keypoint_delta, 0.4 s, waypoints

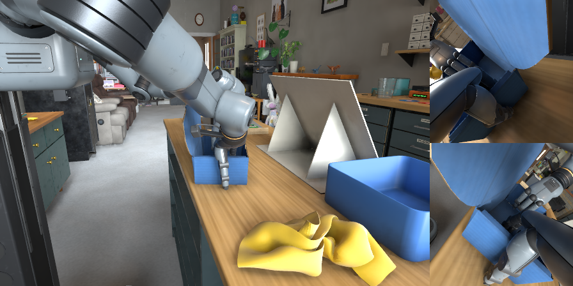R 19 280 672, 1 100 3, -10 -3 99, 91, tips 17 -5 124, 28 98 125, 6 108 124, -17 96 121. L 17 276 850, 4 99 12, 29 -13 95, 4, tips 23 -30 124, 24 -56 123, 6 -44 75, -13 -40 67. Base. Camera 1096, 0 27 96, 100 1 0

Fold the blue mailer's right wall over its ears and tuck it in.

R499508501499497510502503476t500507502i500498501m500493501r500499500 L500500498499502494501500503t499503501i499508496m500500500r500500500 B500500500
